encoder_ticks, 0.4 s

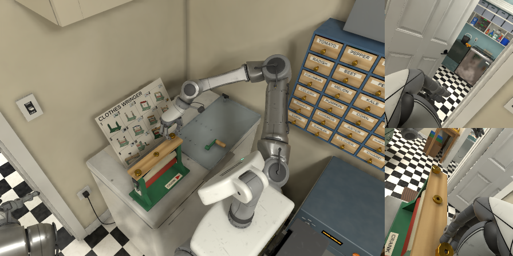R joints 123 77 -126 110 -31 39 126, 532 -167 246, -1 0 -100, 29 96 0, 20, tips 15 32 134, 26 68 136, 7 67 135, -11 47 60. L joints 31 52 22 129 52 -94 98, 606 421 376, 62 -65 -44, -69 -72 7, 104, tips 9 10 133, 25 -112 135, 6 -113 135, -11 -113 131. Torso joints 677. Base. Camera -74 335 1124, 47 -49 -73, -71 -70 1
3447,2920,610,3296,1693,2492,3480,20,15,32,134,26,68,136,7,67,135,-11,47,60,2399,2637,2299,3515,2635,983,3168,104,9,10,133,25,-112,135,6,-113,135,-11,-113,131,677,0,0,2048

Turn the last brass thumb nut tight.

3372,2893,689,3231,1745,2625,3286,22,16,31,134,25,70,136,7,69,136,-11,47,61,2399,2637,2298,3514,2634,984,3168,104,9,10,133,25,-112,135,6,-113,135,-11,-113,131,677,0,0,2048
